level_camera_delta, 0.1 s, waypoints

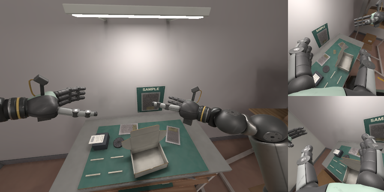R 95 276 356, -76 17 63, 63 42 65, 126, tips 0 -75 145, 23 74 147, 0 74 147, -23 74 147. L -227 230 300, 70 35 62, 64 9 -76, 126, tips 0 76 145, 23 -74 147, 0 -74 147, -23 -74 147. Base. Head 3 34. Camera 862, 0 55 83, 100 0 0

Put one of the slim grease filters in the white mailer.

R500499499500500500500 L500499499500500500500 B501501495
